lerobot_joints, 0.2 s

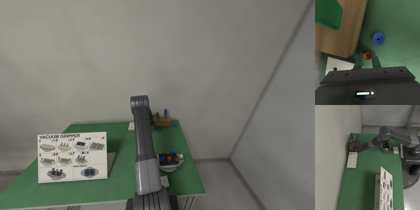R joints -7 68 56 -18 53 88, 745 -32 872, 9 -24 -97, -94 -35 0, 24. Torso joints 533. Base. Camera -76 -7 1601, 87 -7 -49, -8 -100 0
{"j1.pos": -7.2, "j2.pos": 68.3, "j3.pos": 56.4, "j4.pos": -18.2, "j5.pos": 53.1, "j6.pos": 87.5, "grip.pos": 21, "t1.pos": 533.1, "forward.pos": 0.0, "left.pos": 0.0, "turn_left.pos": 0.0}

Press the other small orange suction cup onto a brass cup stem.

{"j1.pos": -7.2, "j2.pos": 67.8, "j3.pos": 56.7, "j4.pos": -18.1, "j5.pos": 53.3, "j6.pos": 87.4, "grip.pos": 0, "t1.pos": 533.2, "forward.pos": 0.0, "left.pos": 0.2, "turn_left.pos": 0.0}
